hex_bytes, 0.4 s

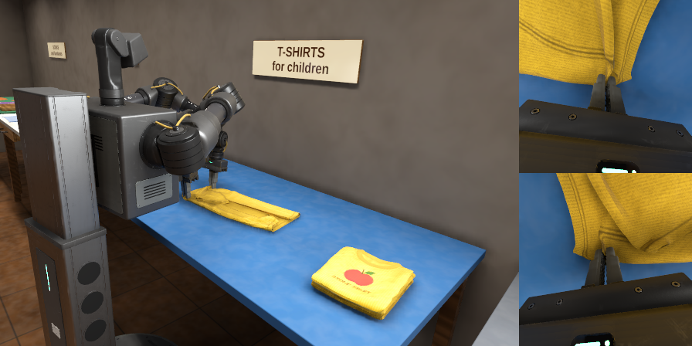R -270 527 1346, 7 99 11, 81 1 -59, 6. L -181 526 1466, -7 99 -10, -81 0 59, 4. Base. Camera 544, 1 30 95, 100 -5 0

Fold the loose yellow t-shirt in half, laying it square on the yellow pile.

8248286B56AD7F47D9F078217DE6CA93C80683AFFF800800800
